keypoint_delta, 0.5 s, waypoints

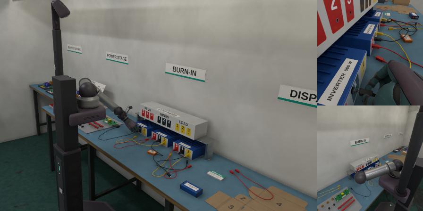R -137 850 1994, 42 84 34, 62 1 -78, 1, tips 15 35 124, 16 57 126, 6 45 63, -10 43 56, -22 41 51. Base. Camera 887, 2 29 96, 100 -5 0

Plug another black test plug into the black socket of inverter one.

R502501505506498498500498504t507534484i507466482m500500500r500500499l501499500 B500500500
